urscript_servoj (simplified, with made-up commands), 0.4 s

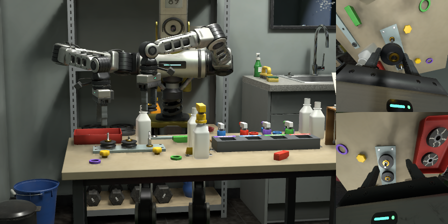R joints 107 53 -109 98 -80 84 -66, 460 -263 112, 0 0 -100, -94 -33 0, 74. L joints 117 -8 -114 65 -53 79 129, 457 -85 166, 0 0 -100, 91 -41 0, 59. Torso joints 343. Base. Camera 2453 14 464, -99 -1 -16, -1 100 0
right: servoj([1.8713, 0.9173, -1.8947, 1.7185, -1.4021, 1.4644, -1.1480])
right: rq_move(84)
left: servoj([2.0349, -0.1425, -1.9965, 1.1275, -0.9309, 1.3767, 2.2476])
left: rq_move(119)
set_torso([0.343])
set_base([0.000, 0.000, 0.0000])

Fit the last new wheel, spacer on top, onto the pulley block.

left: servoj([1.9434, -0.1495, -2.0590, 1.1725, -0.9908, 1.2607, 2.2790])
left: rq_move(142)
set_base([0.000, 0.000, -0.0002])
